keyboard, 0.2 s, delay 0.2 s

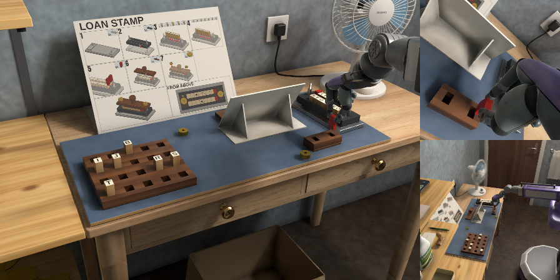R 313 482 957, 1 100 1, -40 0 92, 0, tips 15 37 122, 15 65 123, 7 32 75, -8 28 66, -17 31 58. Base. Camera 566, 1 50 87, 100 -1 0

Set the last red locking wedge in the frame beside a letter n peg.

> a2 r5 w18 i1 e8 middle 0 0 -1 ring 0 1 -1
